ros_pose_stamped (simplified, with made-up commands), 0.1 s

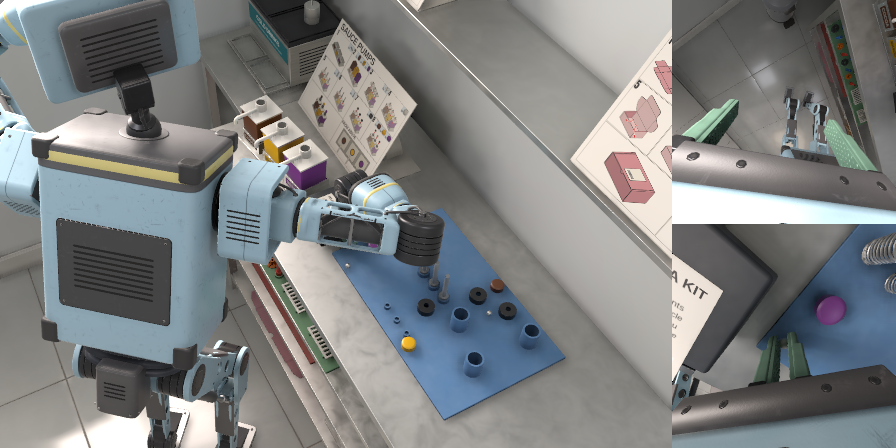R 284 -407 40, 0 0 -100, 6 -100 0, 12. L 358 243 407, 0 0 -100, 0 -100 0, 110. Base. Camera -948 -633 1578, 64 14 -76, 22 -97 1
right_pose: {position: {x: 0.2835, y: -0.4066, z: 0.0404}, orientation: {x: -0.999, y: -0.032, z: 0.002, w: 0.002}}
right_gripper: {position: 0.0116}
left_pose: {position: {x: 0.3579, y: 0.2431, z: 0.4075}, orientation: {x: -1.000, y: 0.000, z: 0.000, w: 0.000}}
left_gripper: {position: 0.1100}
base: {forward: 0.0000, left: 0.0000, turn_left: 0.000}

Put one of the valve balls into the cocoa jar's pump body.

right_pose: {position: {x: 0.2885, y: -0.4029, z: 0.0835}, orientation: {x: -0.999, y: -0.032, z: 0.003, w: 0.001}}
right_gripper: {position: 0.0003}
left_pose: {position: {x: 0.3574, y: 0.2434, z: 0.4079}, orientation: {x: -1.000, y: 0.000, z: -0.001, w: 0.000}}
base: {forward: -0.0001, left: 0.0000, turn_left: 0.000}
